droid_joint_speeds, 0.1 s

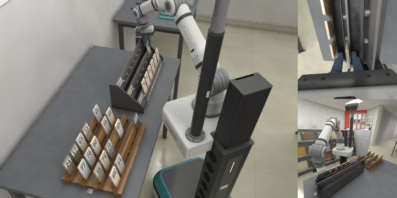R joints -10 47 76 -9 65 51, 674 73 163, -12 -17 -98, 59 78 -21, 22. Torso joints 591. Base. Camera -706 648 1113, 66 -28 -69, -38 -92 1

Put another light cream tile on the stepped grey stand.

[-0.04, -0.10, -0.12, 0.02, 0.22, 0.00, 0.80, 0.000, 0.000, 0.000, 0.00]
